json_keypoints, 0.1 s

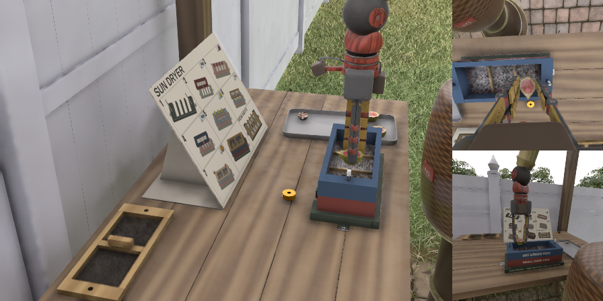R 426 124 140, -1 0 -100, 33 94 0, 36. Camera 737 1114 672, -4 -88 -47, -100 6 -2
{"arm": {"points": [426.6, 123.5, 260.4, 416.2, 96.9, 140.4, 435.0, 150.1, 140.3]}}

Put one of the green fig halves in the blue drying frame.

{"arm": {"points": [426.8, 122.5, 252.0, 416.6, 96.4, 132.1, 434.9, 148.3, 131.9]}}
